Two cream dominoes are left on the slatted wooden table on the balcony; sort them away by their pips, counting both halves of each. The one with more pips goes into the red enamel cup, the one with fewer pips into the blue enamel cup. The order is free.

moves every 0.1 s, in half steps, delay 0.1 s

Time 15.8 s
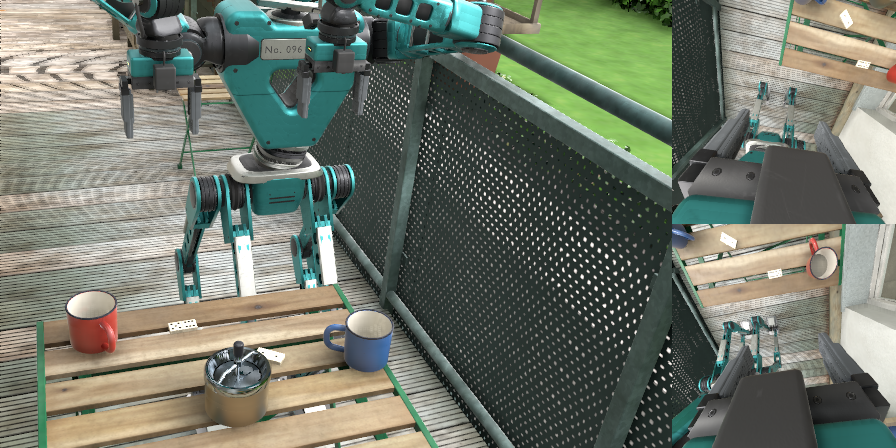C529 R436619528500600500407500462094e380556574 L505614557500600500408500462094e570577587

hold
R500506500 L500506500
R500520500e500518500 L500520500e500518500
R500536500e500536500 L500536500e500536500
R500544500e500544500 L500544500e500544500
R500544500e500542500 L500544500e500544500
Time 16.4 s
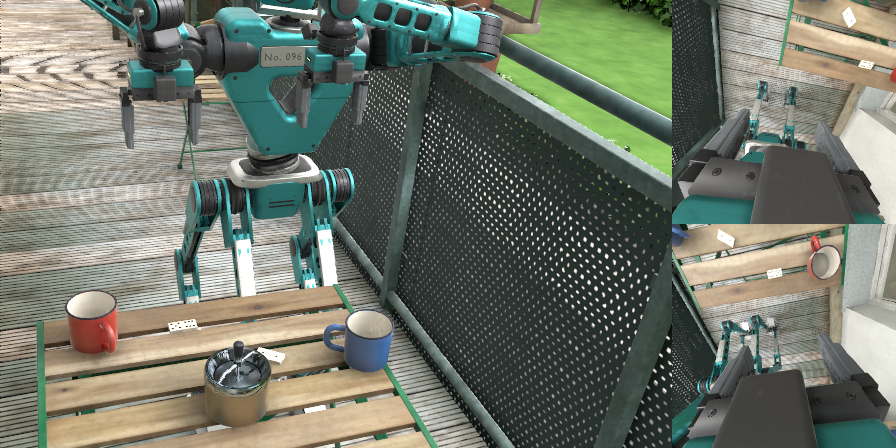C529 R436624528500600500407500462094e380560574 L505620557500600500408500462094e570581587

R500538500e500540500 L500538500e500540500
R500524500e501530503 L500524500e499528502
hold
hold
hold
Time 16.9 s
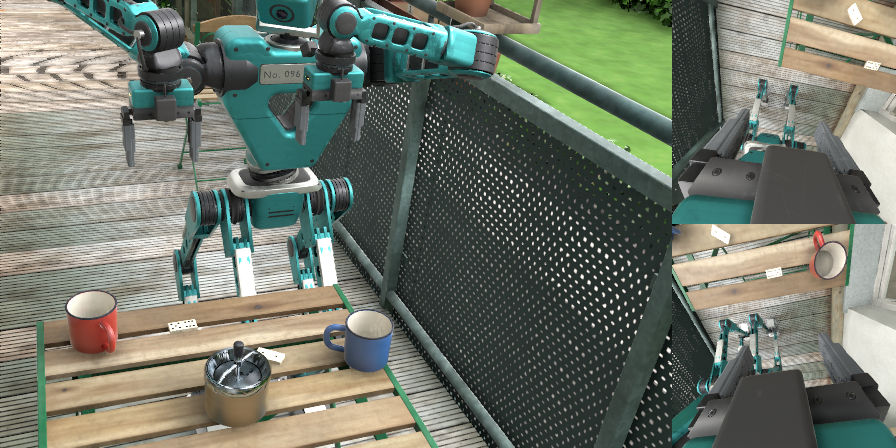C529 R436631528500600500407500462094e380568575 L505627557500600500408500462094e570590587

hold
hold
R489494515500490500460 L500500500
R478490532500480500460
R459502539500472500460
R448518539500466500461
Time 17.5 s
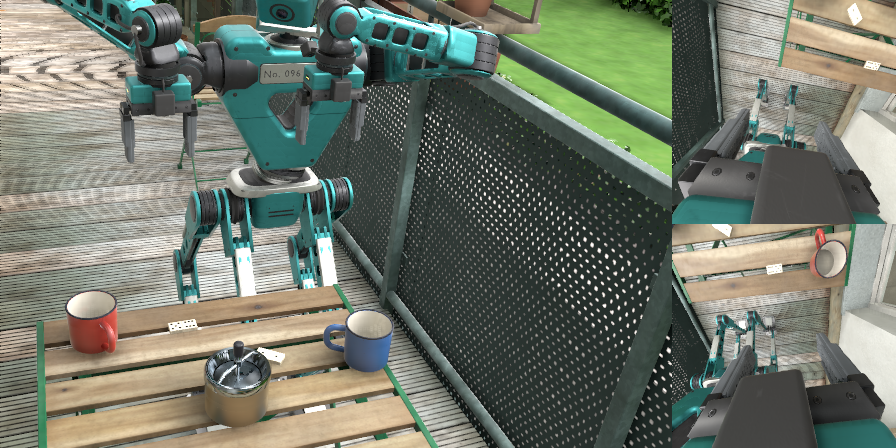C529 R434630532500600500411500455085e376570577 L505627557500600500408500462094e570590587

R445536531500464500500
R447548521502464501500
R457558510501464503500
R465566500499464502500e476560509
R479570489499464502500
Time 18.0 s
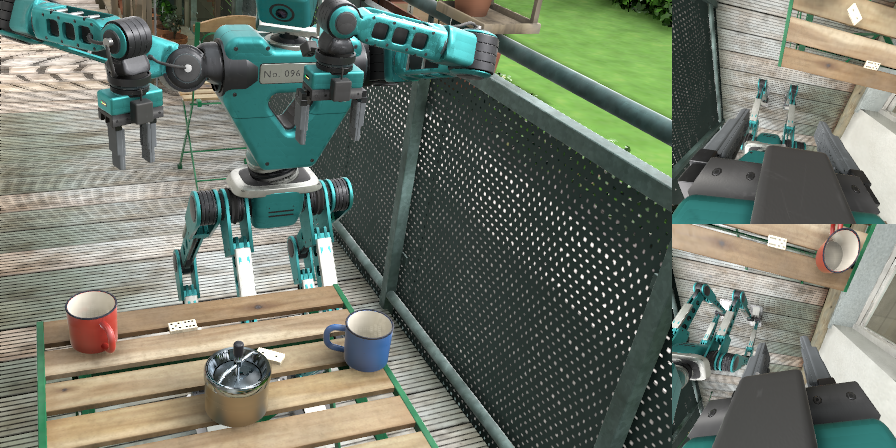C529 R421640539500600500430500429046e361593582 L505627557500600500408500462094e570590587

R491570481500464500500
R503568473502464501500
R512564466500464500500
R523560462500464500500
R530556461499464502500
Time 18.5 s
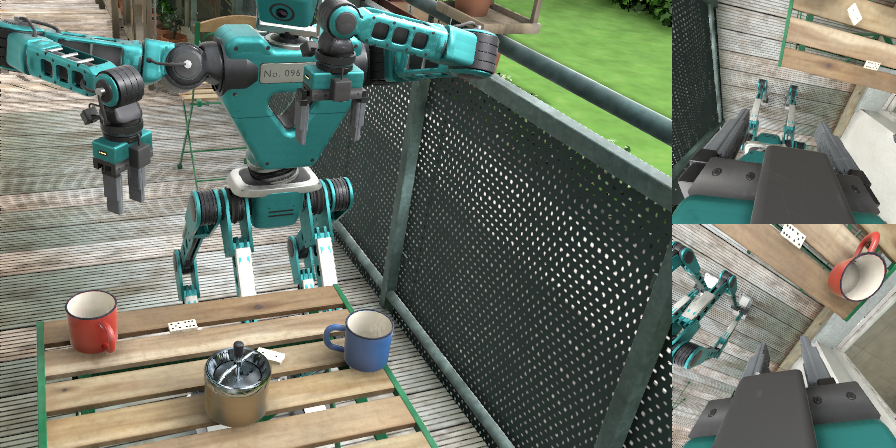C529 R419659533500600501459501409046e360606577 L505627557500600500408500462094e570590587

R535552459499466502500e541638446
R540546458498466499500e546586454
R546542459498464499500e545552456
R549542458500464500500e545536456
R549538456500464500500e549534458
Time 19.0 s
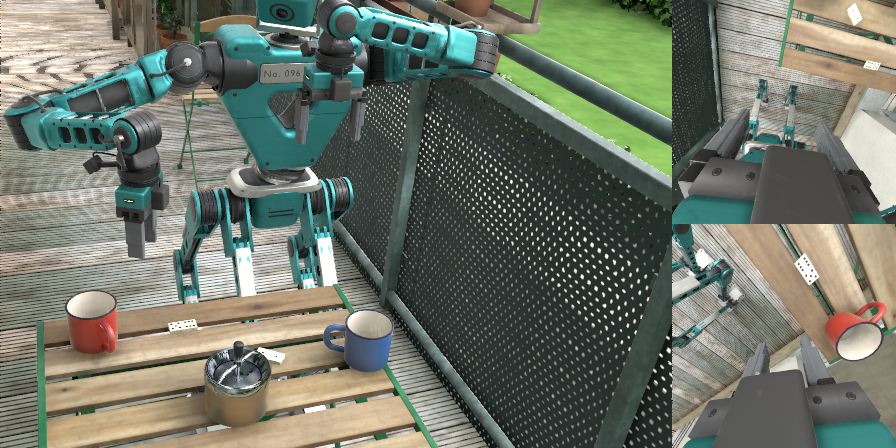C529 R429673522500600501492501400046e371636562 L505627557500600500408500462094e570590587

R549534458498464499500
R551534459498464499500
R551532459498466499500e548514464
R547528462498468499500e543504466
R540526467498474499500
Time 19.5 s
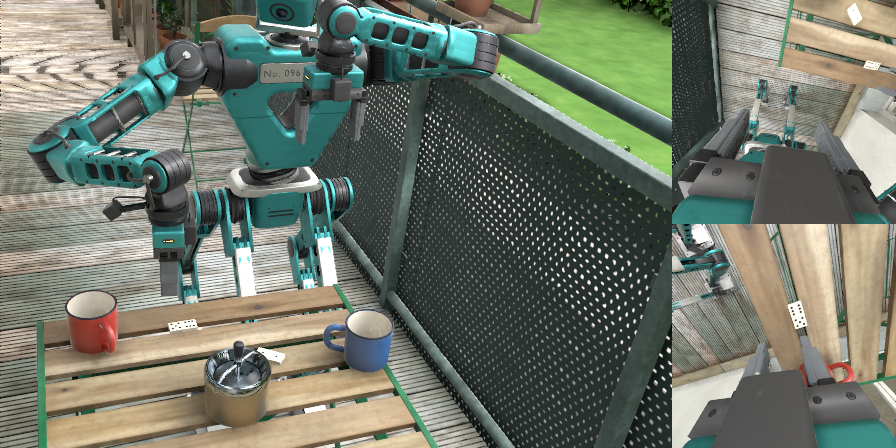C529 R443683510500600501526501403046e385644551 L505627557500600500408500462094e570590587

R523534482500484500500
R508536492
R500524500
hold
hold
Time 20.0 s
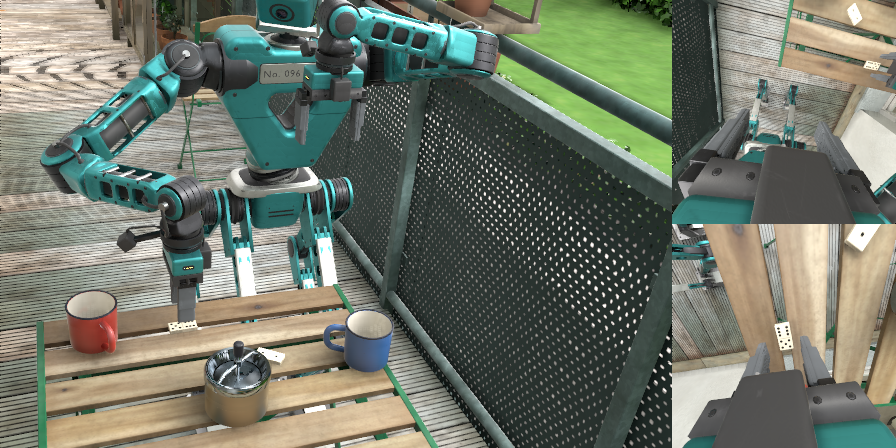C529 R449691505500600501538501408046e391647548 L505627557500600500408500462094e570590587

hold
R500524500
R500548500
R500546500
R500528500
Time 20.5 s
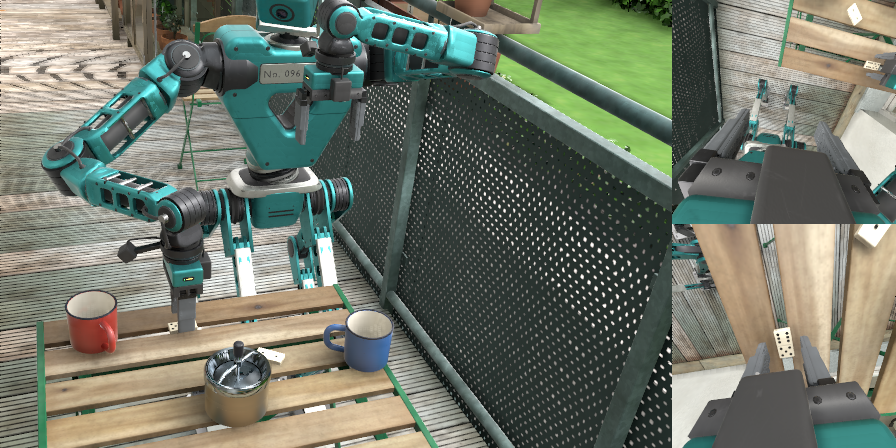C529 R449697505500600501538501408046e391648549 L505627557500600500408500462094e570590587

R500514500
hold
hold
hold
R500498500498500499470
hold
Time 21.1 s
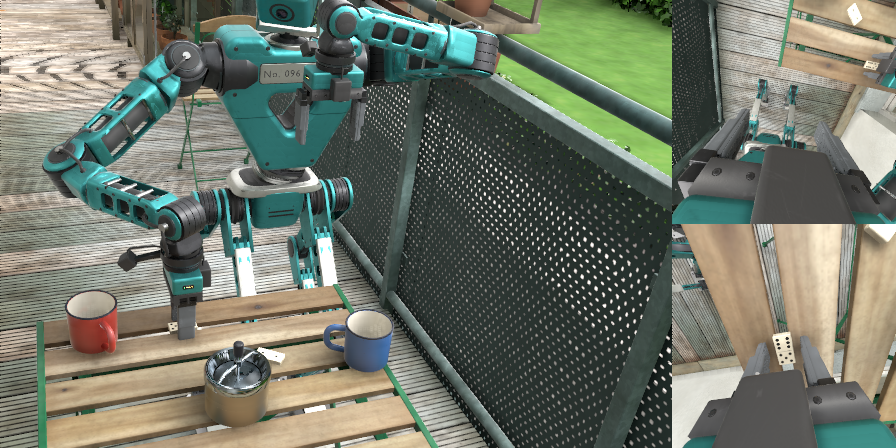C529 R449700505500600500538500408046e391650550 L505627557500600500408500462094e570590587

R500500500
hold
hold
hold
hold
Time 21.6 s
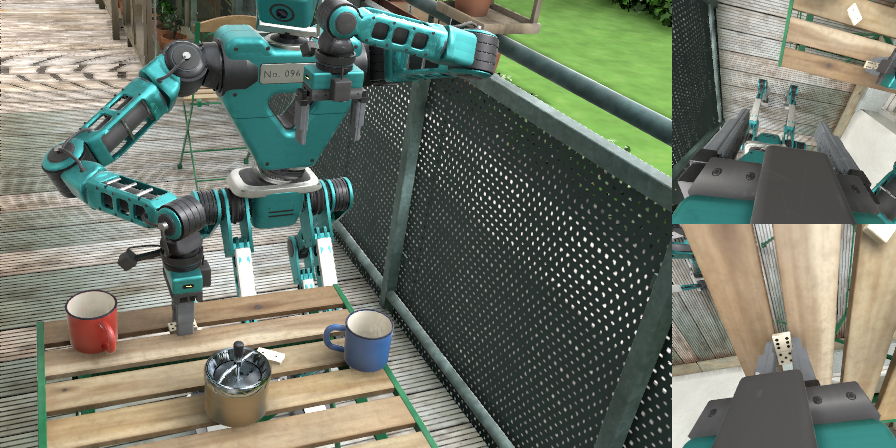C529 R449700505500600500538499408023e390650550 L505627557500600500408500462094e570590587

hold
R500490500
R500470500
R491446496
R475428492
R457424484
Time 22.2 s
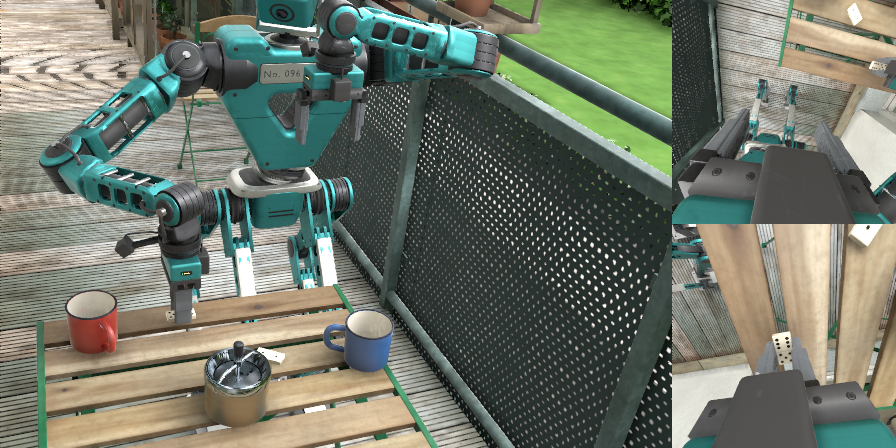C529 R447691505500600499538499408023e390647549 L505627557500600500408500462094e570590587

R439428476
R423440471
R413456469
R412472466
R416486468
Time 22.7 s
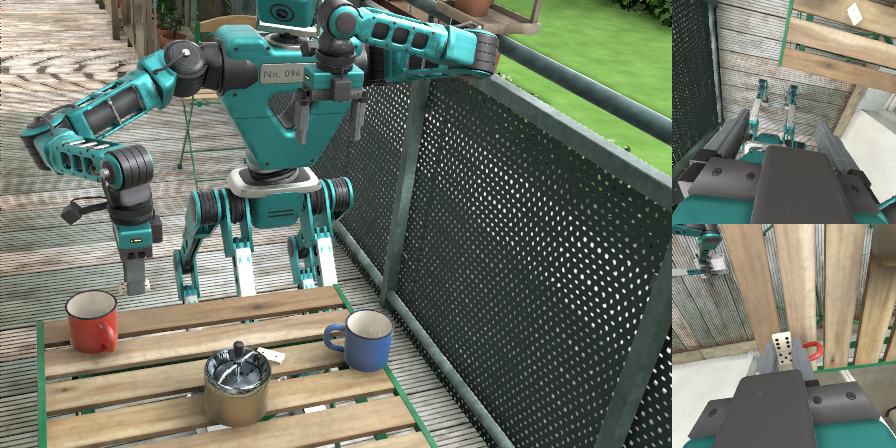C529 R428675497501600500538499408023e382638551 L505627557500600500408500462094e570590587

R432502475
R453516484
R472516490
R489508495
hold
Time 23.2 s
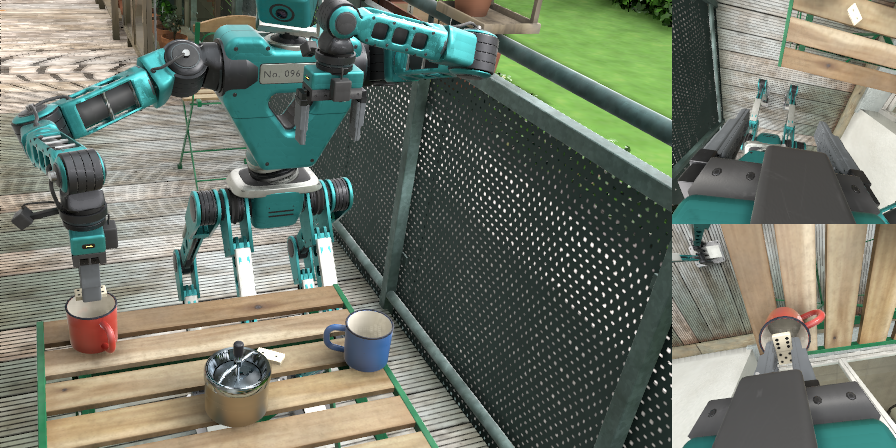C529 R414676492500600500538500408023e377635555 L505627557500600500408500462094e570590587

hold
R500500500
hold
R500510500
R500530500
R502556501
R502576501
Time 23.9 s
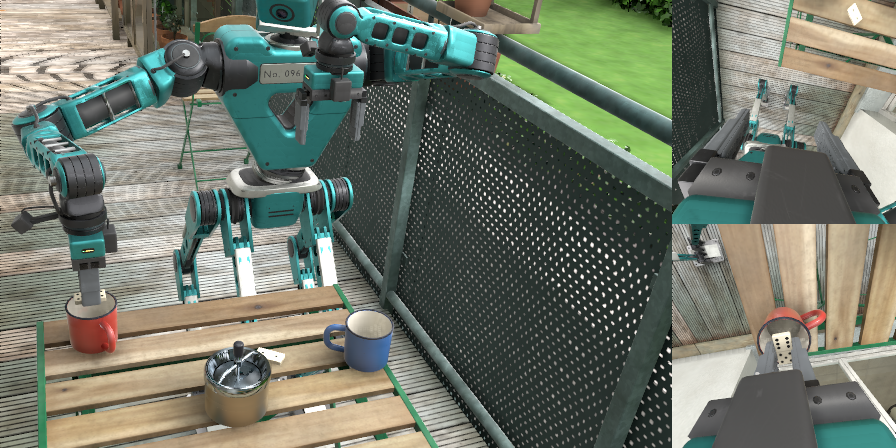C529 R414680492500600500538500408023e377635555 L505627557500600500408500462094e570590587

R500576500
R500558500
R500540500
R500524500
R500514500
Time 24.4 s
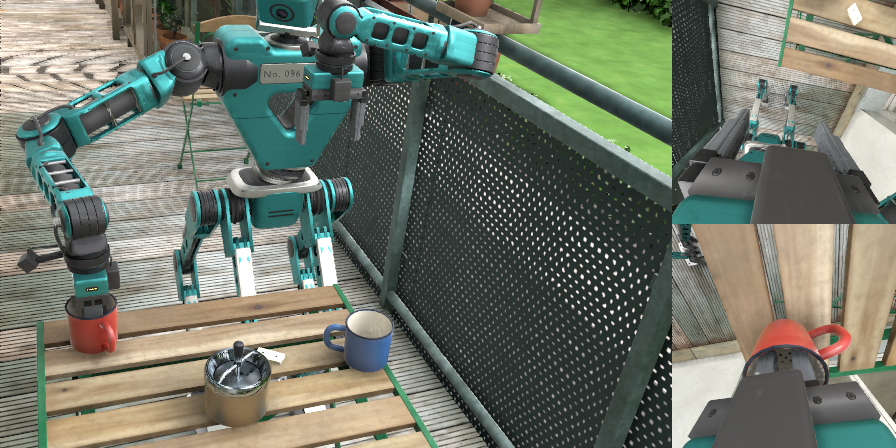C529 R414696492500600500538500408023e377640556 L505627557500600500408500462094e570590587

hold
hold
R500500500500500500510
R500500500500500500504
hold
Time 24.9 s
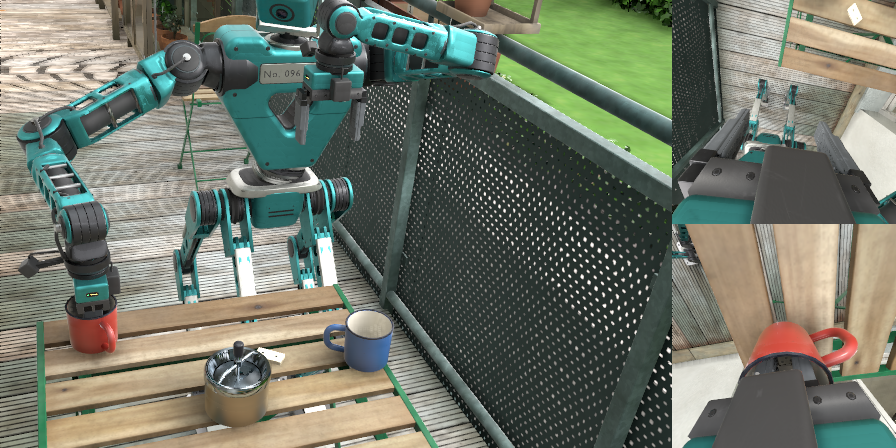C529 R414698492500600500538500408023e378641556 L505627557500600500408500462094e570590587

hold
hold
hold
R500496500 L506500502
R500480500 L528500512e525484522
R500456500 L556500522e550482541
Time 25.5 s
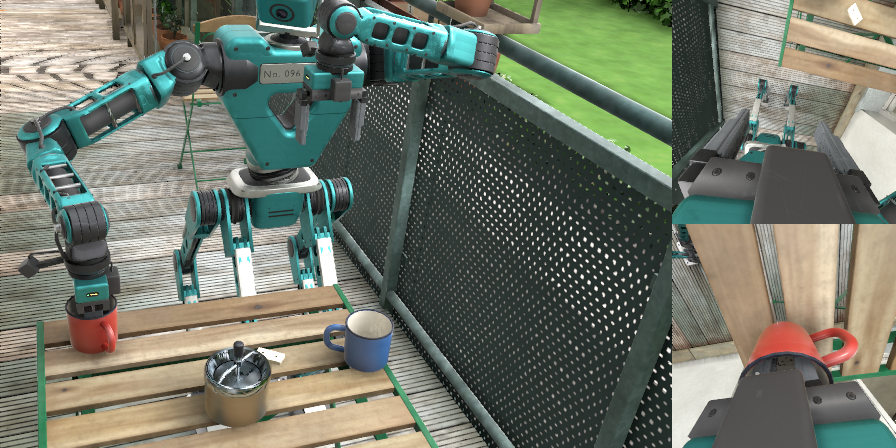C529 R414698492500600500538500408027e378641556 L505627557500600500408500462094e570590587

R500430500500506500500 L580498532e569498552
R504414502502512501500 L593500538e576510561
R520410500500518500500 L591500537e569498571
R539422500500522500500 L580500532e558496568
R571454498500522500500 L561500526e543506551
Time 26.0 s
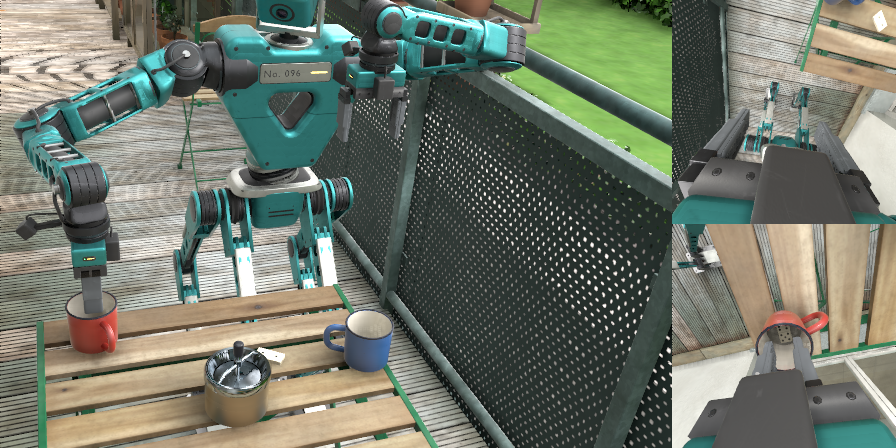C529 R416679492500600500531500405027e378636554 L526627566500600500408500462094e588588603

R597484496502522501500e558514456 L544500519e529510534
R609500495502522501500e563506455 L525500508e514504519
R608506497500522500500e564502458
R608512497500522500500e564500462
R606516496500522500500e570502465
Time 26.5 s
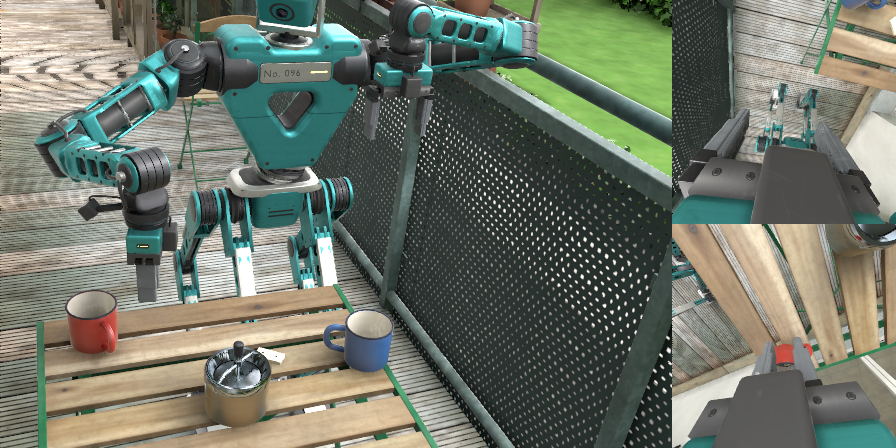C529 R441673492500600500510500400027e392637543 L536627570500600500407500462094e595589611

R606518496500522500500
R606522498500522500500
R604530497498522499500
R599536497498520499500
R589540497501520498500
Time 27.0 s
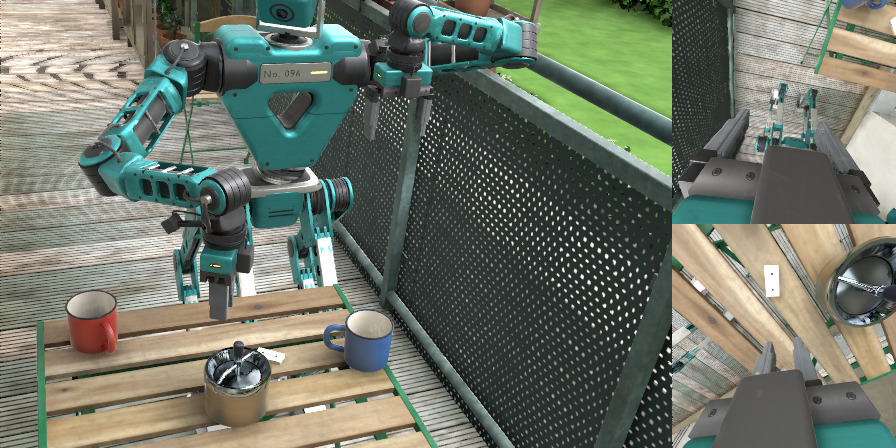C529 R470679491499600500488500401027e414640535 L536627570500600500408500462094e594589611

R573544497501518498500
R551542498498512499500
R530534500498508499500
R514520502
R504508500
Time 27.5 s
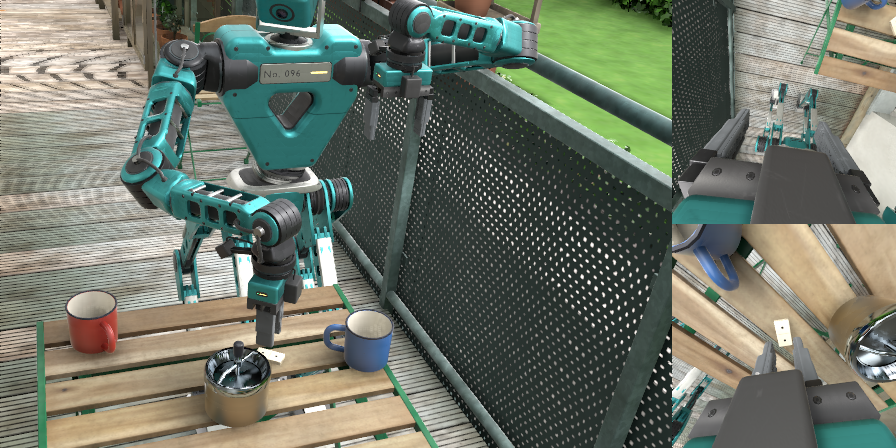C529 R488690490500600500475500403027e430644535 L536627570500600500408500462094e595589611

hold
hold
R498508499500500500519
R498520499
R501532498
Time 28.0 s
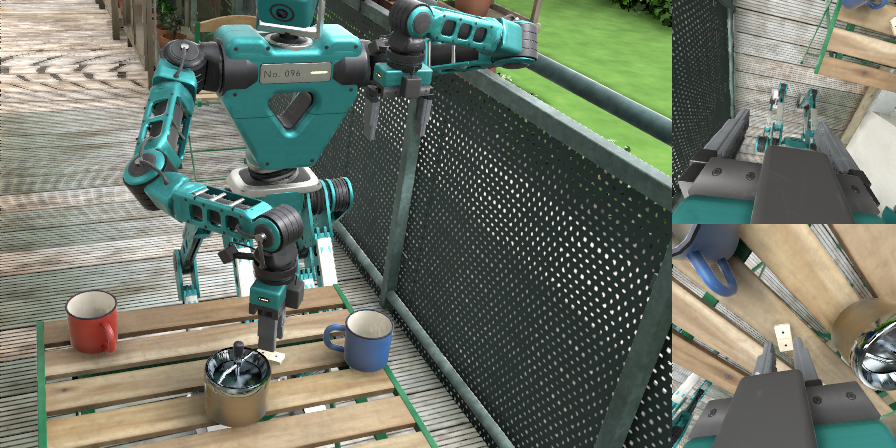C529 R488692490500600500474500403030e431644535 L536627570500600500408500462094e595589611

R501536498
R500530500
R500520500
hold
R500502500
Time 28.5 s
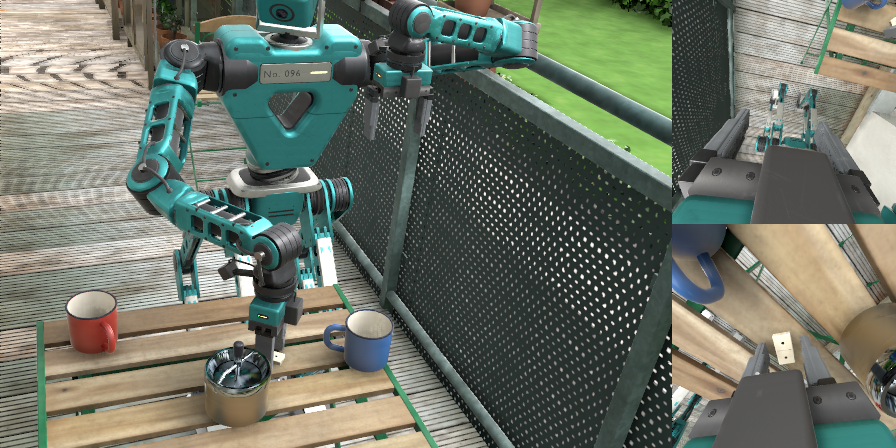C529 R488700490500600500474500403046e432647537 L536627570500600500408500462094e595589611

hold
hold
R501500498500500500470
hold
hold
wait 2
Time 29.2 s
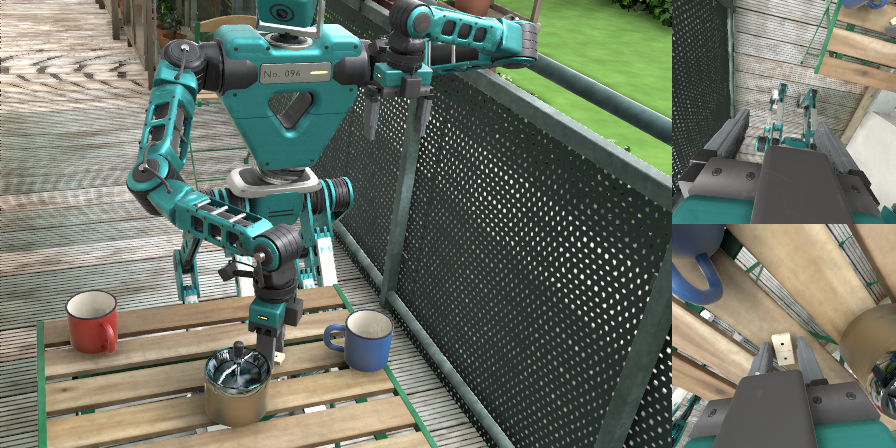C529 R488700490500600500474500403031e432647537 L536627570500600500408500462094e595589611

hold
hold
hold
R500488500500502500500
R502468501
R511444500499508497500
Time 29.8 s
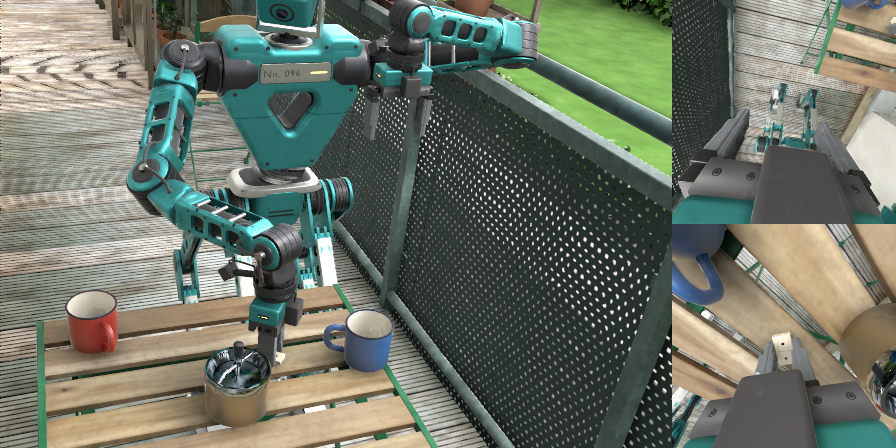C529 R488699490500600500474500404023e432647537 L536627570500600500408500462094e595589611

R529426504497522497500
R552420505496532494500
R576428507496536494500
R590442508496538494500
R600454511496538494500e581462504
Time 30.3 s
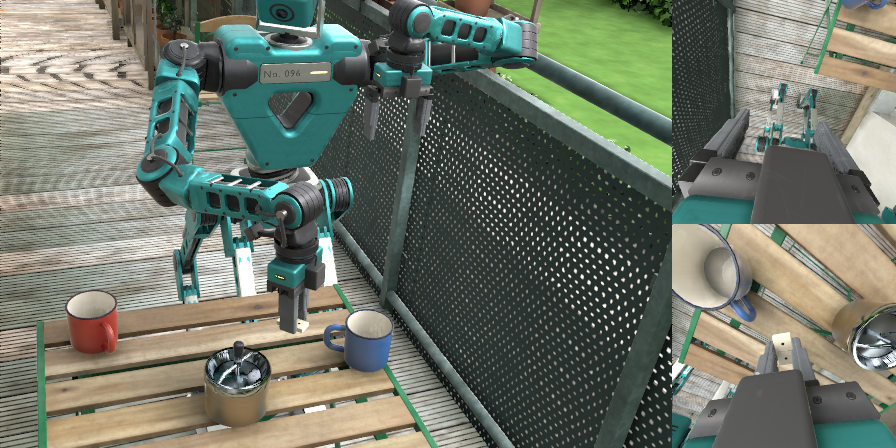C529 R499680491504600497453499411023e439640535 L536627570500600500408500462094e595589611

R601470509496536494500
R595486508496532494500
R577502507496526494500
R555512504495518496500
R532516503497510497500
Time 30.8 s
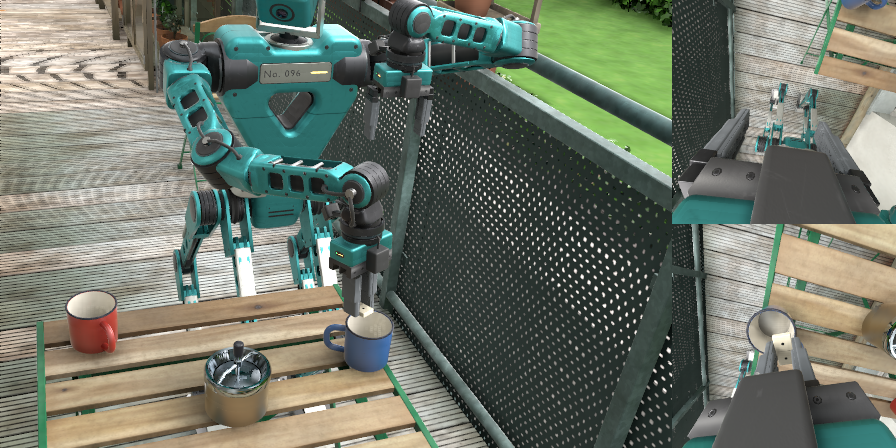C529 R525674493507599492428500431023e461632539 L536627570500600500408500462094e594589611

R513508501
hold
R500500500
hold
R500512500
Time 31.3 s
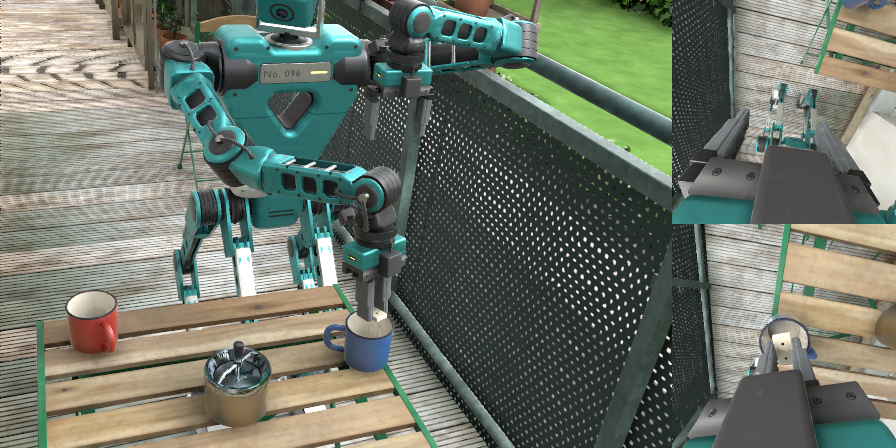C529 R529676493508599490425500434023e465632540 L536627570500600500408500462094e595589611

R503532499
R504554500
R503574497
R502576496
R503560499
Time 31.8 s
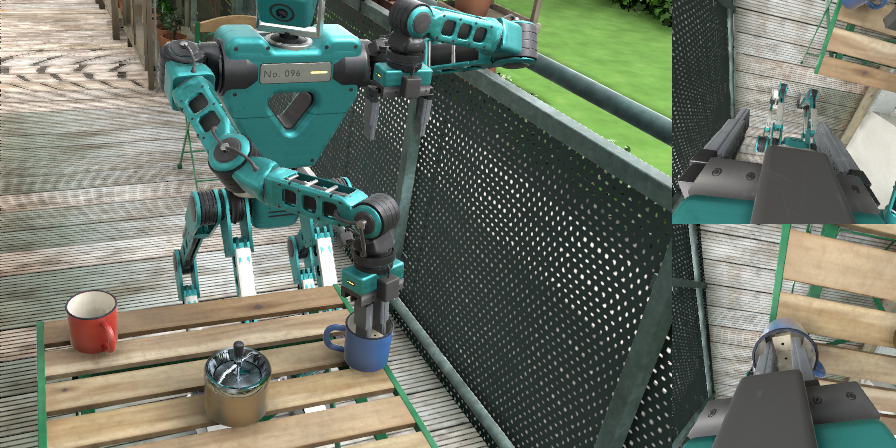C529 R530689493508599491425500434023e466636542 L536627570500600500408500462094e595589611

R501540498
R501524498
R500514500
hold
hold
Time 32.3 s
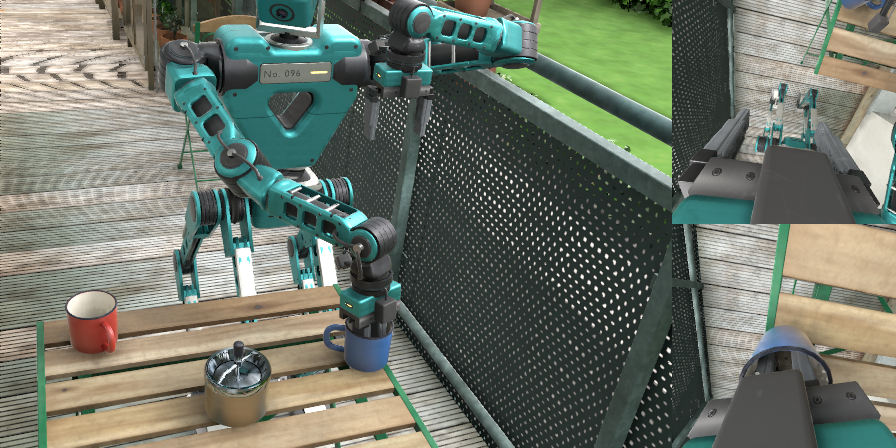C529 R530697493508599491425500434023e469639545 L536627570500600500408500462094e595589611

R500500500502500501510
R500500500500500500504
hold
hold
R500498500
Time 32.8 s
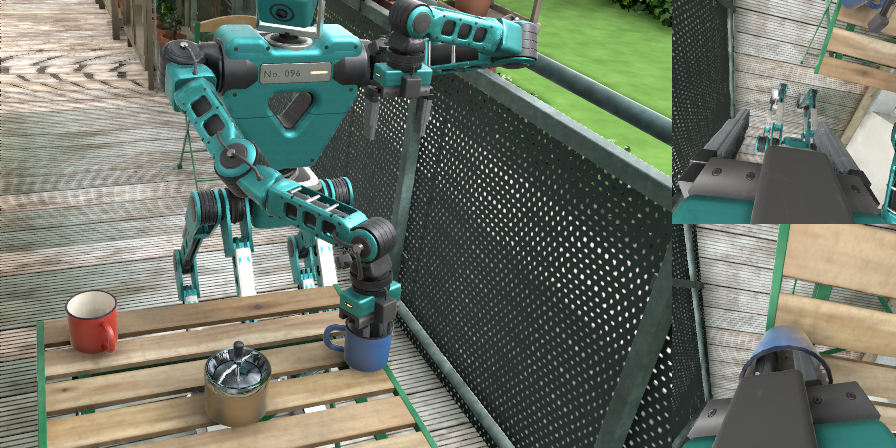C529 R530697493508599491425500434027e468639545 L536627570500600500408500462094e595589611

R500482500
R500462500
R501438498
R500422500
R498412504
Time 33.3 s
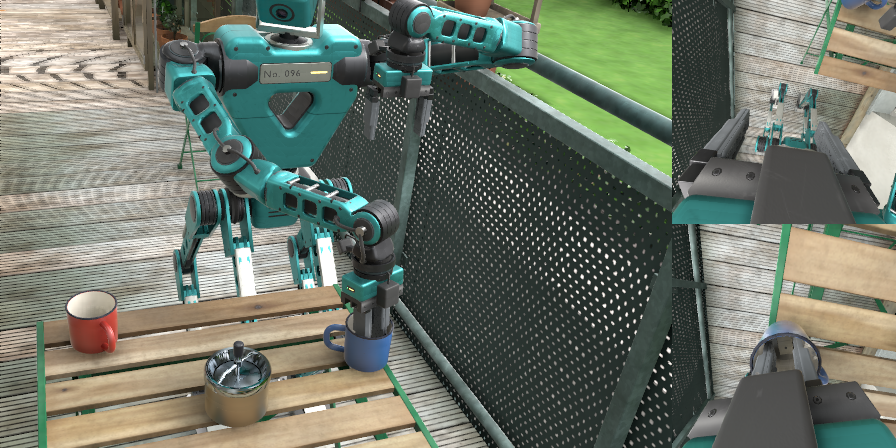C529 R530687493508599490425500434027e467637543 L536627570500600500408500462094e595589611

R492408509e485466480
R483410519e470474478
R475418528
R470430535502500501500
R470440535
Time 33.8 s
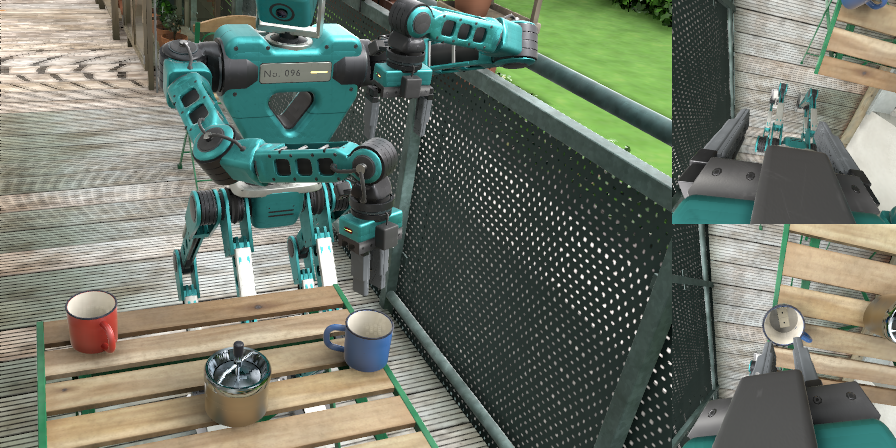C529 R526663498508599490425500434027e460630538 L536627570500600500408500462094e595589611

R472458529e467492486
R478476525e466490488
R487492514
hold
R500502500
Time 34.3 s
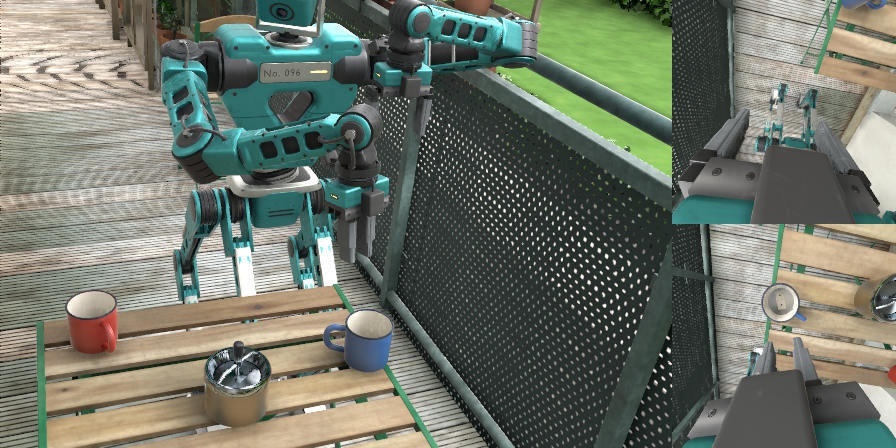C529 R520655504508599491425500434027e452629535 L536627570500600500408500462094e595589611

hold
hold
hold
R500500500
hold
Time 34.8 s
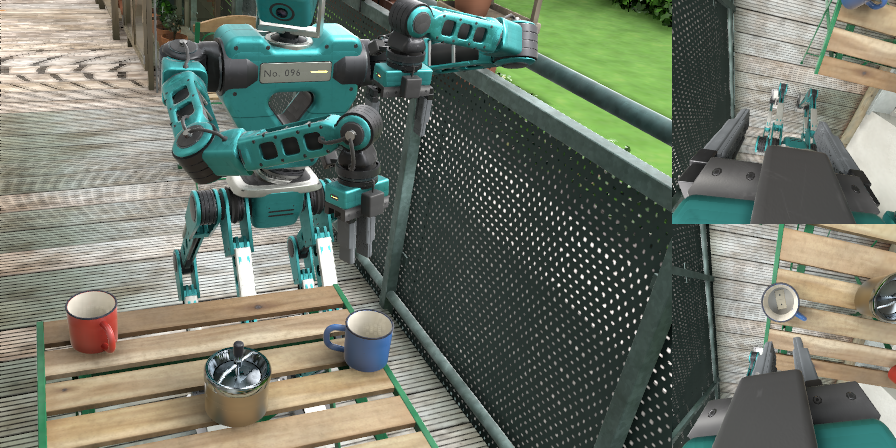C529 R520655504508599491425500434027e452629535 L536627570500600500408500462094e595589611

hold
hold
hold
hold
hold
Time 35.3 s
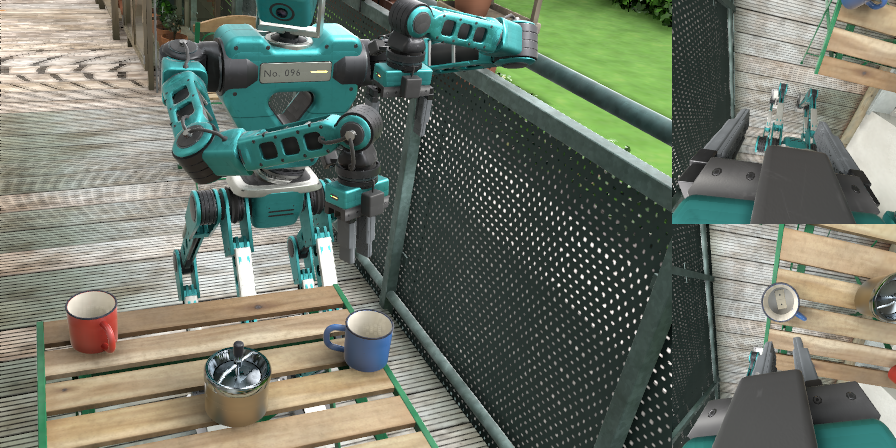C529 R520655504508599491425500434027e452629535 L536627570500600500408500462094e595589611

done
